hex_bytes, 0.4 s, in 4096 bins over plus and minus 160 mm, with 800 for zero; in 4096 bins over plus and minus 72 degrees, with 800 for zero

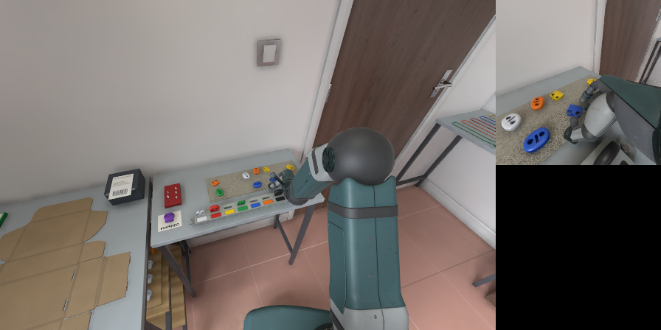R 114 668 600, -54 72 44, 63 0 77, 22, tips 16 21 107, 17 73 107, 7 44 74. Base. Head 7 44. Camera 683, 0 69 72, 100 0 0

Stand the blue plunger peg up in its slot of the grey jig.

7C883D86D7F381880ACCD800800800800800800800800800800800800800800
